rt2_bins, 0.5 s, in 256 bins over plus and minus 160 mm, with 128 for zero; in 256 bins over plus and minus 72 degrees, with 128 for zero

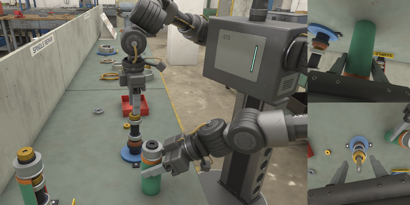R 592 -15 1014, 0 0 -100, 29 96 0, 58. L 636 147 910, 58 -58 -57, 70 71 0, 60. Base. Camera 909 569 1353, -50 -75 -44, -84 55 2

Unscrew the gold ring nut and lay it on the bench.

0 128 127 109 128 128 128 121 128 128 127 128 128 128 59 128 128 128
